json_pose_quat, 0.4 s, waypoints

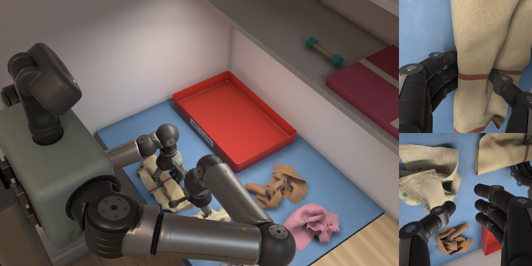R 418 -77 132, 24 30 -93, 6 95 32, 26, tips 0 -23 145, 23 20 147, 0 21 147, -23 21 147. L 435 126 19, -1 0 -100, -100 7 1, 40, tips 0 41 145, 23 -19 148, 0 -17 148, -23 -17 148. Base. Camera -92 -763 1349, 41 55 -73, 81 -59 1
{"right": {"position": [0.418, -0.077, 0.132], "rotation": [0.114, 0.046, 0.980, 0.156], "gripper": 0.026, "thumb": [0.000, -0.023, 0.145], "index": [0.023, 0.020, 0.147], "middle": [0.000, 0.021, 0.147], "ring": [-0.023, 0.021, 0.147]}, "left": {"position": [0.435, 0.126, 0.019], "rotation": [0.002, 0.681, -0.732, -0.005], "gripper": 0.040, "thumb": [0.000, 0.041, 0.145], "index": [0.023, -0.019, 0.148], "middle": [0.000, -0.017, 0.148], "ring": [-0.023, -0.017, 0.148]}, "base": [0.000, 0.000, 0.000]}

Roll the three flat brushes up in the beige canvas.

{"right": {"thumb": [0.000, -0.024, 0.145], "index": [0.023, 0.021, 0.147], "middle": [0.000, 0.022, 0.147]}, "left": {"position": [0.436, 0.127, 0.017], "rotation": [0.002, 0.681, -0.732, -0.006], "gripper": 0.026, "thumb": [0.000, 0.043, 0.145], "index": [0.023, -0.009, 0.146], "middle": [0.000, -0.006, 0.147], "ring": [-0.023, -0.006, 0.147]}}
